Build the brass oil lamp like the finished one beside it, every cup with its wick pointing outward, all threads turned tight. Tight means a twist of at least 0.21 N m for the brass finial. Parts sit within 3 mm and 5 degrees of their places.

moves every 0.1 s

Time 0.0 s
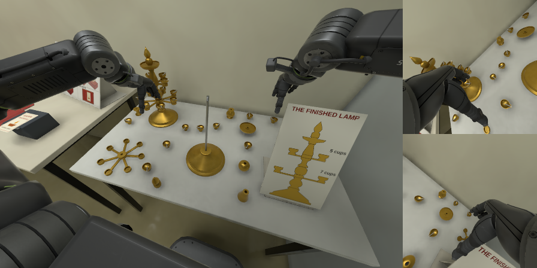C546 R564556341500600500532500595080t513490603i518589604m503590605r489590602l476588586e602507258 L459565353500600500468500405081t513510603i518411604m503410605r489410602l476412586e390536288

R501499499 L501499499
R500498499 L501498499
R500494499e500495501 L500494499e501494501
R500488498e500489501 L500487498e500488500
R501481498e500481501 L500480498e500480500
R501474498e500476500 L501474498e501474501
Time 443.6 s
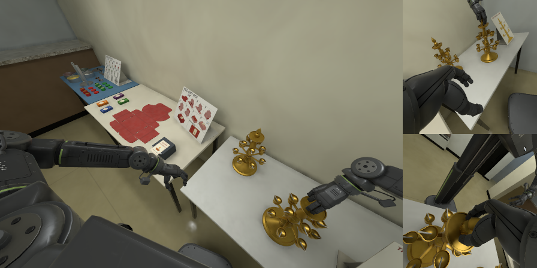C546 R608633286500600501409500459034t513516605i520563606m506562605r492533555l482533549e629554233 L478637309512594468407500464050t513492605i520430605m505429605r492466555l482467550e391559293

R500500498499492500500
hold
hold
hold
Rt500504500i500496500m500497500
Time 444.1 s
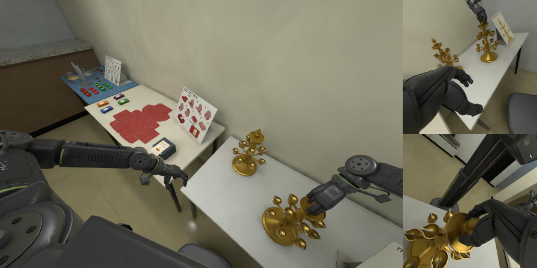C546 R608633286500600500412500453034t513516605i520562606m506562605r492533555l482533549e629555235 L478638309512594468407500464050t513492605i520430605m505429605r492466555l482467550e391559293

Rt500507500i500494500m500495500
R499499499i500494500m500495500
Rt500506500i500494500m500494500
Rt500501500i500494500m500494500
Rt500504499i500497499m499498499
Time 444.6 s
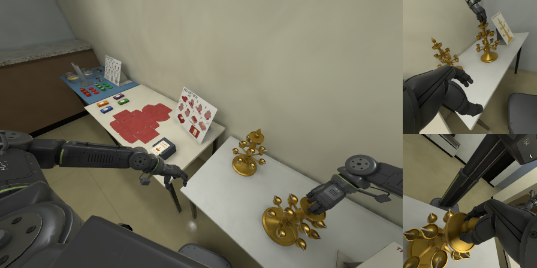C546 R608633286500600500412500453023t513520605i520555606m506556606r492533555l482533549e629554235 L478638309512594468407500464050t513492605i520430605m505429605r492466555l482467550e391559293

Rt501511497i499496498m499497498r500500499
Rt501517495i499494498m499495497r500500497l501500498
R500499499500502500500t502518495i499493498m500493497
R499499499500520500500
R498499499500542499500i498492498r500500498l501500498
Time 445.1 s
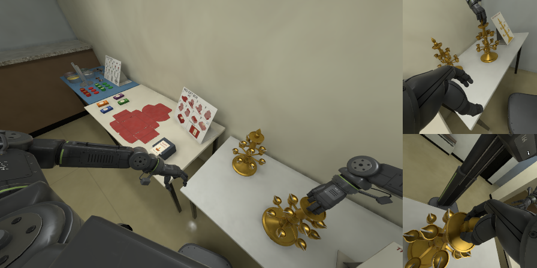C546 R608634286500600500408500462021t513522605i521555605m505556605r492533553l482533548e629555234 L478638309512594468407500464050t513492605i520430605m505429605r492466555l482467550e391559293

R499499500500561499500r500500498
R499499500501569500500r500500498l500500498
R499499500501573500500
R500499500501573501500r500500498l500500498
R500499500501569500500
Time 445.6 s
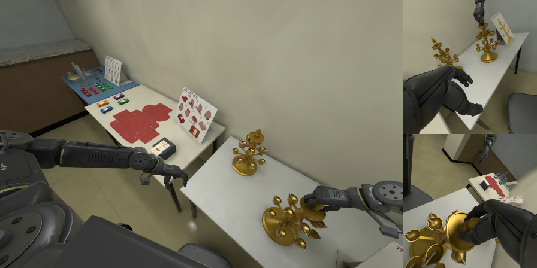C546 R608634287502600498415502553021t513522605i520555606m505556605r492533550l482533545e631555214 L478638309512594468407500464050t513492605i520430605m505429605r492466555l482467550e391559294

R500499500502565500500
R500499500502559500500t501515496r500501499l500501499
R500499500503555501500
R500499500503552501500
R500499500502552501500
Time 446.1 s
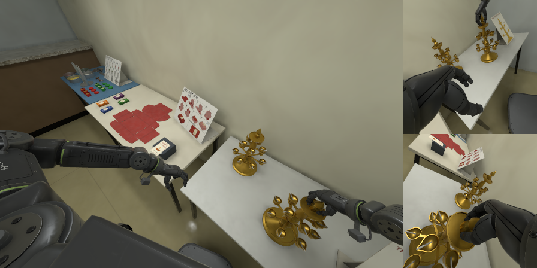C546 R608634286501600498479502598021t513522605i520555606m505557605r492534549l482534544e630555201 L478638309512594468407500464050t513492605i520430605m505429605r492466555l482467550e392559293

R500499500502554500500r500501499l500501499
R501499500502560499500
R501499500502566498500
R502498500503571498500e504508547
R502498500503570498500r499501499e503505558
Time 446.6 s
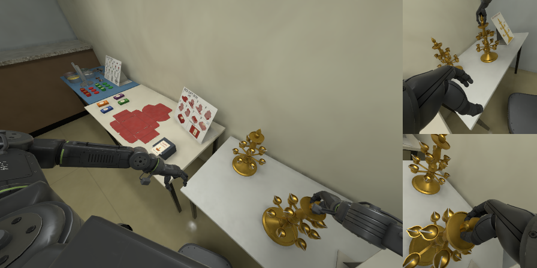C546 R608634287499600499561502579021t513522605i520555606m505557605r492535548l482535543e631557208 L478638309512594468407500464050t513492605i520430605m505429605r492466555l482467550e392559293

R501498499502551498500
R501498499501529498500
hold
hold
Rt500514496i499493498m500494498r500501500
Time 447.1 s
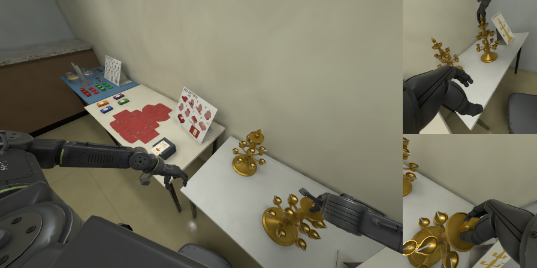C546 R608634287500600500584500554021t513522605i520555606m505556605r491536547l482535543e631558219 L478638309512594468407500464050t513492605i520430605m505429605r492466555l482467550e391559293

Rt501516496i499492498m500493498
Rt500508498i499496499m500496499
Rt500501500i499500500m499500500r500499500
Rt500499500i500501500m500501500
Rt500499500i500502500m500502500
Rt500499500i500502500m500502500
Rt500498500i500503500m500503500
Rt500495500i500506500m500505500r500500502l500499503
Rt500496500m500503500r500499503
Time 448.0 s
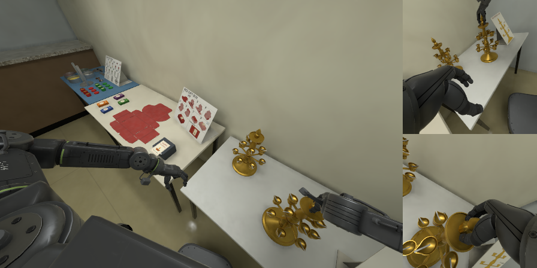C546 R609634287500600500584500554032t513516605i520561606m505562605r491535548l482534544e631558219 L478638309512594468407500464050t513492605i520430605m505429605r492466555l482467550e391559293

Rt500498500i500503500r500499506l501498505
hold
Rl500500502
Rr500500502l500500501
R500500499500488500500r500500502l500500501
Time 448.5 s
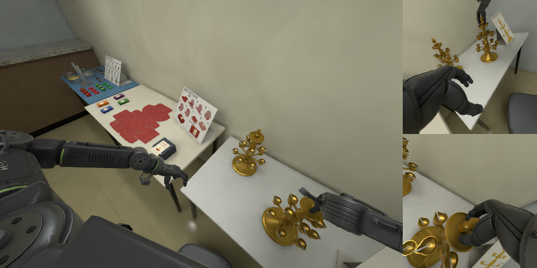C546 R608634287500600500584500554034t513515605i520563606m505562606r491534554l482533548e631558219 L478638309512594468407500464050t513492605i520430605m505429605r492466555l482467550e391559293

R500500499500467500500
R499500499500446500500l500500501
R499499498500433500500l500500501
R499499498500431501500
R500498499501436501500
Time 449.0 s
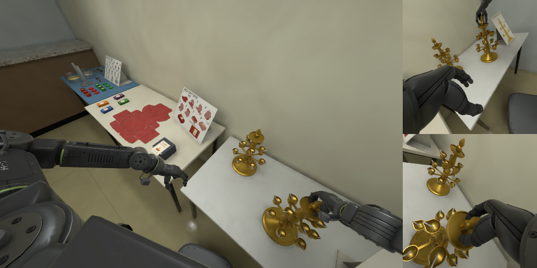C546 R608634286500600497524503597034t513515605i520563606m505562606r491534555l482533550e630556205 L478638309512594468407500464050t513492605i520430605m505429605r492466555l482467550e391559294

R500498500502442501500
R501497501503446501500
R501497502503448501500
R501497501502448501500
R500497501502446502500
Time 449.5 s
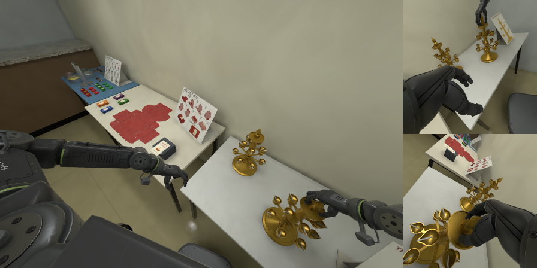C546 R609634286502600498451503587034t513515605i520563606m505562606r491534555l482533550e630555202 L478638309512594468407500464050t513492605i520430605m505429605r492466555l482467550e391559294

R498497501502441502500
R497497501501435503500
R497497501501430502500
R497497501500427502500e499502559
R497498500500426502500
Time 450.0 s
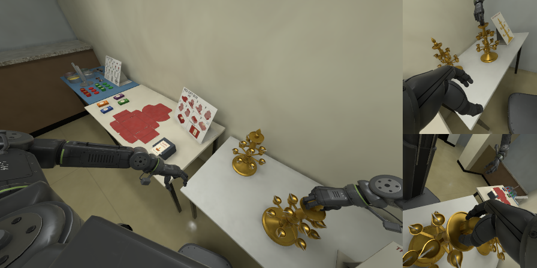C546 R608634286501600500401501514034t513515605i520563606m505562606r491534555l482533550e631556218 L478638309512594468407500464050t513492605i520430605m505429605r492466555l482467550e391559293

R498498499499426501500e492497562
R499498499499440501500
R500498499499462500500
hold
hold
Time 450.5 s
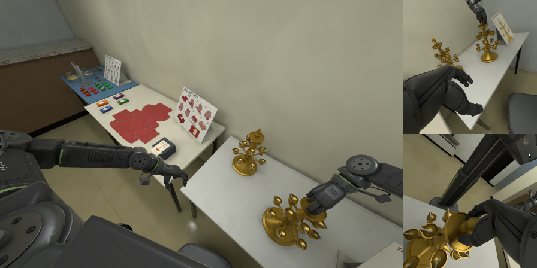C546 R608633286500600500412500453034t513515605i520563606m505562606r491534555l482533550e629555234 L478637309512594468407500464050t513492605i520430605m505429605r492466555l482467550e391559293

hold
hold
Rt500506500i500495500m500496500
Rt500507500i500493500m500494500
Rt500507500i500493500
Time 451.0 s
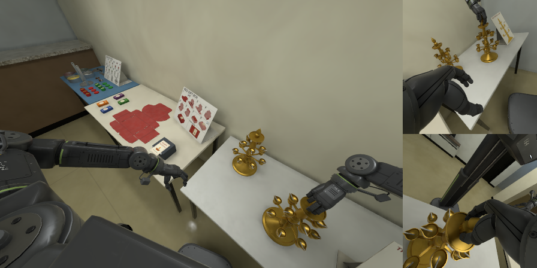C546 R608633286500600500412500452025t513520605i520558606m505558606r491534555l482533550e629555235 L478637309512594468407500464050t513492605i520430605m505429605r492466555l482467550e391559293

Rt500504499i500493499m500494499
Rt500501499i500497499m500494499
Rt500504499i500497499m500499500
Rt501510498i499495499m500498499
Rt501516496i499493498m500496498r500500497l501500498
R500499499500505500500t501518495i499491498m500493497e500497500
R499499498500525500500e504497484
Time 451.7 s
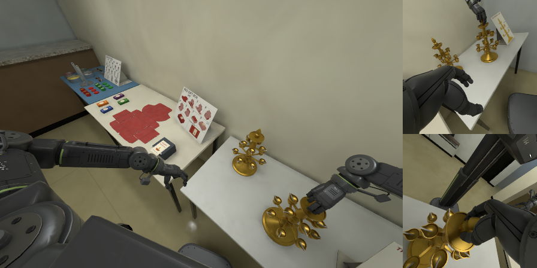C546 R608634286500600500411500455021t512522605i521556606m505555605r492534553l482533548e629556235 L478638309512594468407500464050t513492605i520430605m505429605r492466555l482467550e391559293

R499500498500547500500r500500498l501500498
R499500498500563500500t503516496r500500498
R500499499501570500500r500500498l500500498
R500499499501573500500e504496443
R500500499501572500500t505517495r500500498l500500498
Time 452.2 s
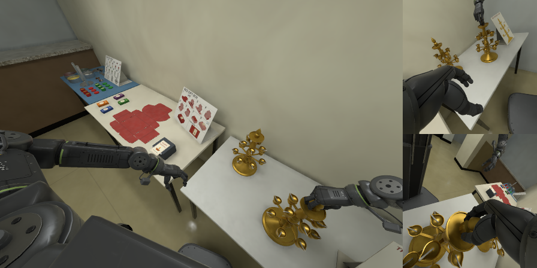C546 R608634287502600499408502539020t511522604i521555606m505555605r492534550l482533546e631555218 L478638309512594468407500464050t513492605i520430605m505429605r492466555l482467550e391559293

R500500499501568501500
R500500499501564501500
R500500498502559501500t506516496i497491497r500501498l500501499
R499500499502555501500
R499500499502552501500
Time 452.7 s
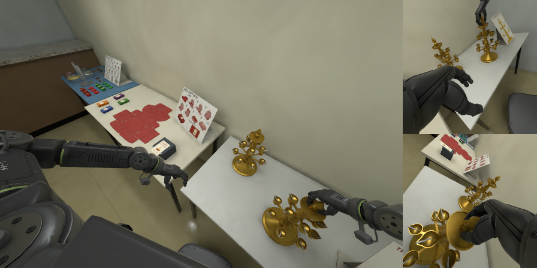C546 R609634286501600498468503595020t513523604i520556606m505556605r492535548l482534544e630555202 L478638309512594468407500464050t513492605i520430605m505429605r492466555l482467550e392559293

R499500499502552500500
R499499499502555500500
R499499500502562499500
R500499500503568499500t503514496i499488497r500501499l500501499
R500499500503572499500
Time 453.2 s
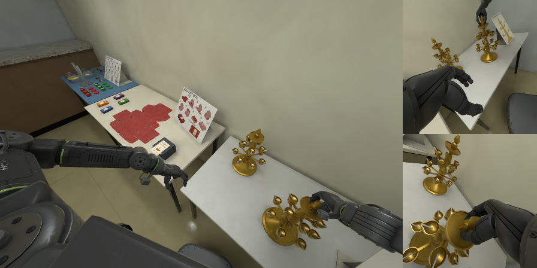C546 R609634286499600498548502588020t513523604i520557606m505555605r492535547l482535543e630556205 L478638309512594468407500464050t513492605i520430605m505429605r492466555l482467550e391559293

R500499500503566498500e502507557
R500499500502546498500
R500499500501525498500
hold
Rt505517495i498491497m500495498
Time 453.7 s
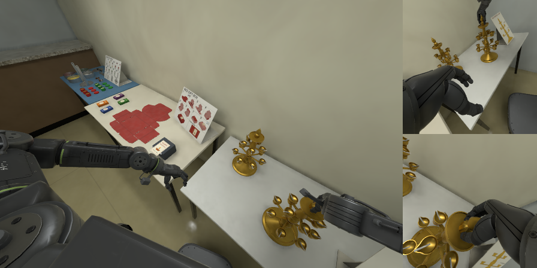C546 R609634286500600500584500554020t512522605i521555606m505554605r492536547l482535543e631557219 L478638309512594468407500464050t513492605i520430605m505429605r492466555l482467550e391559293

hold
Rt504515496
Rt501507498i499496499m500498499
Rt499500500i501500500m500501500
Rt500499500i500501500
Rt500499500i500502500m500502500
Rt500498500i500502500m500502500
Rt500497500i500504500m500504500
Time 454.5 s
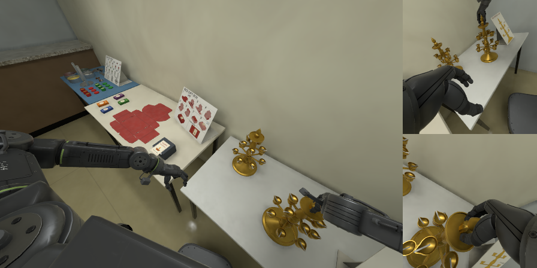C546 R609634287500600500584500554026t512518605i521558606m505557605r492536547l482535543e631557219 L478638309512594468407500464050t513492605i520430605m505429605r492466555l482467550e391559293

Rt501495500i500506500m500505500r500500503l500499503
Rt501497500i499505500r500499503
Rt500499500m500503501r500498506l501498505
Rt500501500i499500500r500500503l500500503
R500499499500484500500m500501500r500500503l500500503
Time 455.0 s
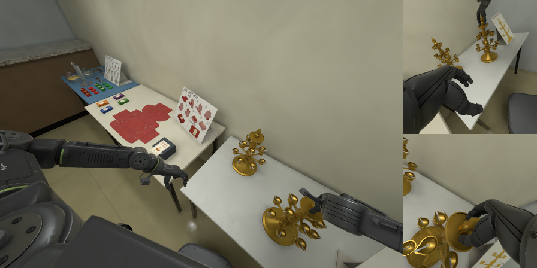C546 R609634287500600500584500554034t513516605i520563606m506562606r492534552l482533548e631557219 L478638309512594468407500464050t513492605i520430605m505429605r492466555l482467550e391559293

R500499499500462500500r500500502
R499500499499442500500r500499503
R499500498500432500500l501499502
R499499498500432501500
R500498499501437501500
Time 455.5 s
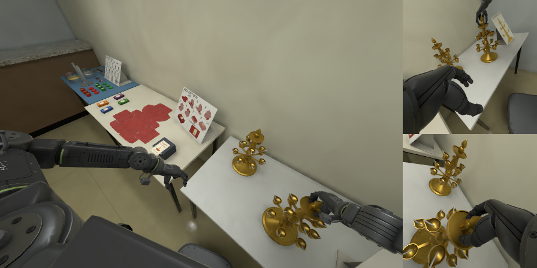C546 R608634286500600497521503598034t513516605i520562606m505563605r492534555l482533550e630556204 L478638309512594468407500464050t513492605i520430605m505429605r492466555l482467550e391559294

R500497500502442501500
R500497501503447501500
R501497502503448501500
R501497501502447501500
R499497501502445502500
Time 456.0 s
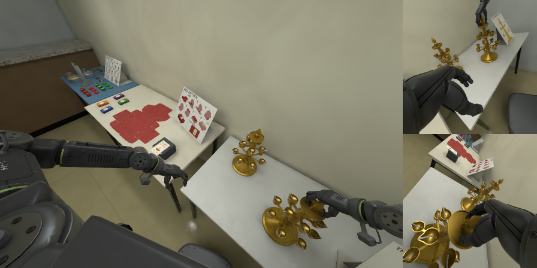C546 R609634286502600498449503586034t513516605i520562606m505563605r492534555l482533550e630555202 L478638309512594468407500464050t513492605i520430605m505429605r492466555l482467550e391559293

R498497501502439502500
R497497501501434503500
R497497501501429502500e502501554
R497498500500427502500
R498498500500426501500e495499561
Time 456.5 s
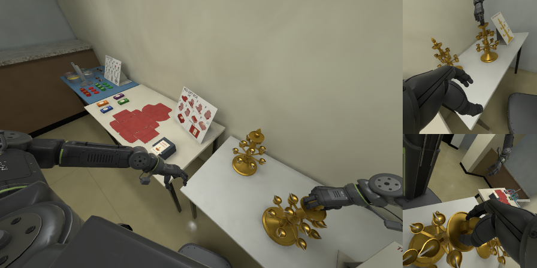C546 R608633286501600501400501510034t513516605i520562606m505563605r492534555l482533550e631555219 L478637309512594468407500464050t513492605i520430605m505429605r492466555l482467550e391559293

R499498499499428501500 Le501499501
R500498499499445501500
R500498499498467500500
hold
hold
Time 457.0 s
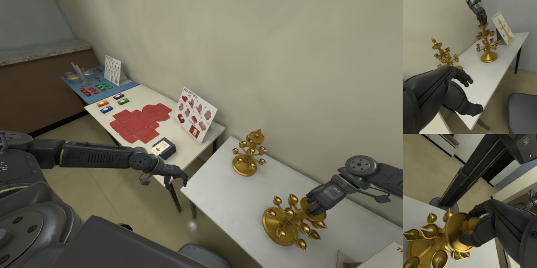C546 R608634286500600500412500453034t513516605i520562606m505563605r492534555l482533550e629555235 L478638309512594468407500464050t513492605i520430605m505429605r492466555l482467550e391559293

R500499498
hold
Rt500505500i500494500m500496500
Rt500506500m500495500
Ri500494500
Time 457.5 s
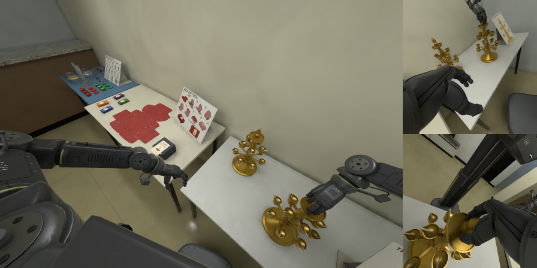C546 R608634286500600499412500453026t513519605i520557606m505559605r492534555l482533550e629555235 L478638309512594468407500464050t513492605i520430605m505429605r492466555l482467550e391559293

Rt500500499i500494500m500495500
Ri500494499m500495500
Ri500499499m500495500
Rt500506499i500497499m500499499
Rt501513498i499495499m500498499r500500498l500500498
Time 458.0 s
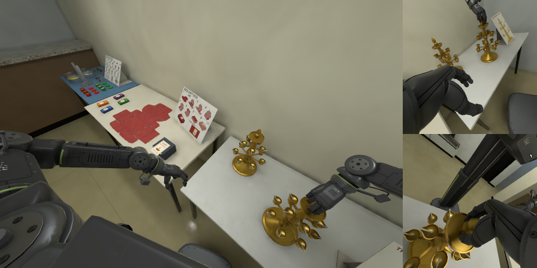C546 R608634286500600499412500453023t512519604i520555605m506556605r492534555l482533550e629555235 L478638309512594468407500464050t513492605i520430605m505429605r492466555l482467550e391559293

Rt501514498i499494499m500497498
Rt501512498r500500497l501500498
R499500499501508500500i499493498l501500498
R499500499501527500500m499495498r500500498
R499500499501547500500i499492498r500500498l500500498
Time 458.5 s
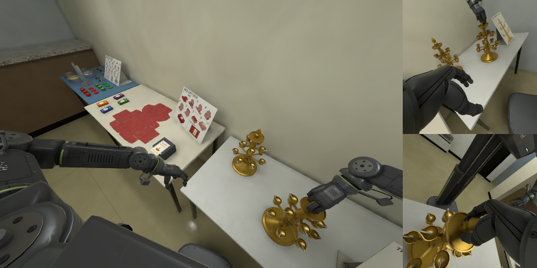C546 R608634286501600500406501467022t512521604i520554606m505555605r492533552l483533547e629555233 L478638309512594468407500464050t513492605i520430605m505429605r492466555l482467550e391559293

R499500499500560500500r500500498l500500498
R500500499500566500500t502513497r500500498
R500500500501568500500t503515496i499491497m500495498r500500498l500500498
R500500500501569500500r500500498
R501500500501568500500l500501499
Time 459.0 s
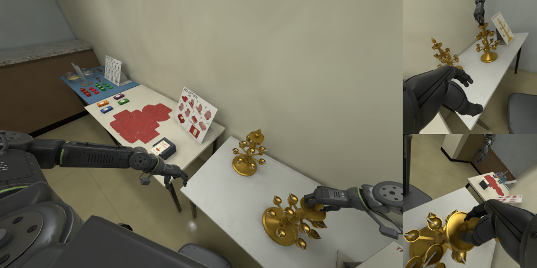C546 R608634287502600498416503554021t512521604i521554605m505555604r492533549l482533544e631555214 L478638309512594468407500464050t513492605i520430605m505429605r492466555l482467550e391559293

R501500499502566501500r499501499l500501499
R500500499502561501500
R500499499503556501500
R500499499502552501500
R500499500503546500500t503513497i497489497r500501499l500501499
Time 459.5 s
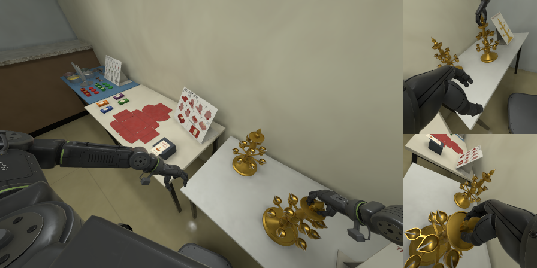C546 R608634286500600498481502598021t512522604i521555605m505556604r491534548l482534544e630555201 L478638309512594468407500464050t513492605i520430605m505429605r492466555l482467550e391559293

R500499500503532500500
hold
hold
hold
R500499499500501500500
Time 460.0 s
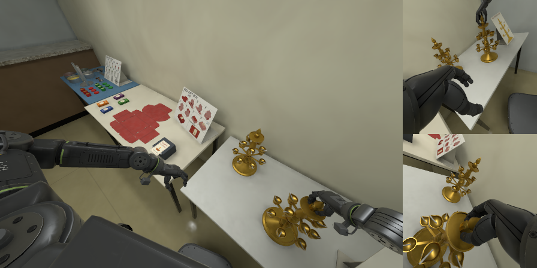C546 R608634287500600500502500600021t512521604i520554606m505555604r492535547l482535543e630555200 L478638309512594468407500464050t513492605i520430605m505429605r492466555l482467550e391559293

Rt504515496r500501499
hold
Rt503513497i499491498m500496499r500501500
Rt501506499i499496499m500498500
Rt499500500i499500500m500501500r500499500
Rt500499500i500501500r500499500
Rt500498500i500501500m500502500
Rt500498500i500502500m500502500
Rt500496500i500504500m500504500
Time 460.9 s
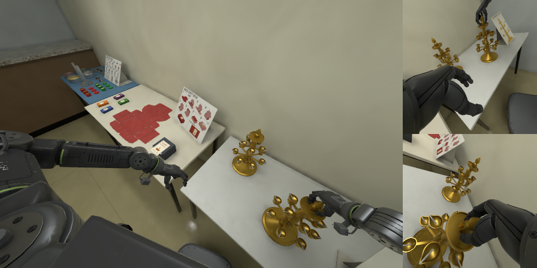C546 R608634287500600500503500600026t512519604i520557606m505557605r492535547l482535543e629555200 L478638309512594468407500464050t513492605i520430605m505429605r492466555l482467550e391559293

Ri500506499m500504500r500500502l500500502
Rt501498500m500504500r500499505l500499502
Rr500499504l500498505
R500500499500499500500l500499503
R500500499500489500500r500500502
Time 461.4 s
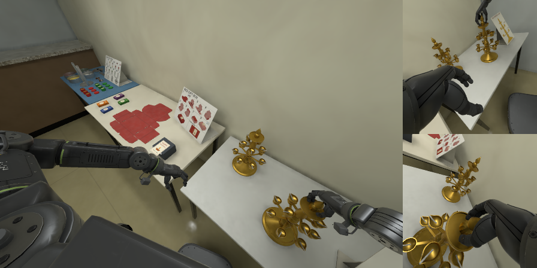C546 R608634287500600500503500600034t513516604i520563605m505562605r492534551l482533547e629555200 L478638309512594468407500464050t513492605i520430605m505429605r492466555l482467550e391559293

R499500499499474500500l501500501
R499500499499461500500r500500502l501500501
R500499500500454500500m501500500r500500502l500500501
R500499500501448500500l500500501
R499498500502442501500r500500502l500500501
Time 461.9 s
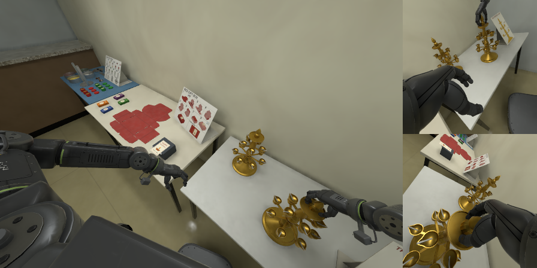C546 R609634286501600498456503590034t513516604i520563605m505562605r492534554l482533548e630555202 L478638309512594468407500464050t513492605i520430605m505429605r492466555l482467550e391559293

R498498501502436502500l500500501e505499538
R497497501501433502500l500500501
R498497500501432502500
R498497499500432501500
R498498498500432501500
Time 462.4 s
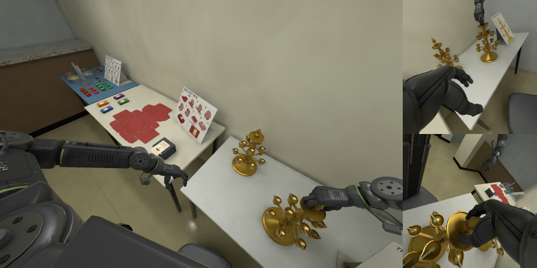C546 R608634286501600500402501521034t513516604i520563605m506562605r492534556l482533550e631556219 L478638309512594468407500464050t513492605i520430605m505429605r492466555l482467550e391559293

R498499498499432501500e492501558
R499499498499432500500e489491561
R499500499499432499500e484475565 Le501501501
R501499498499445499500e483472555
R502498498498465499500
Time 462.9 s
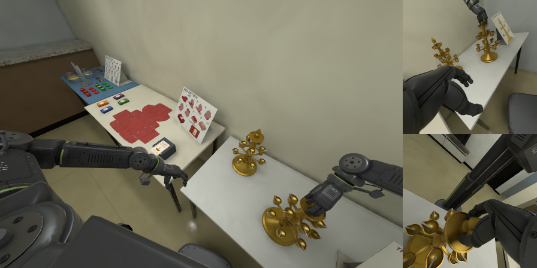C546 R607634286499600501424500435034t513516604i520563605m506562605r492534556l482533550e627551241 L478638309512594468407500464050t513492605i520430605m505429605r492466555l482467550e391559293

hold
hold
hold
R501499499500500499500
hold
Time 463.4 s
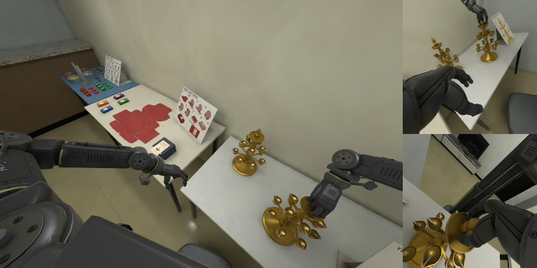C546 R608633286500600500434500425034t513516604i520563605m506562605r492534556l482533550e625548245 L478637309512594468407500464050t513492605i520430605m505429605r492466555l482467550e391559293

hold
R499500499t500503500i500497500m500497500
Rt500505500i500496500m500496500
Rt500505500i500496500m500496500
Rt500504500i500496500m500496500
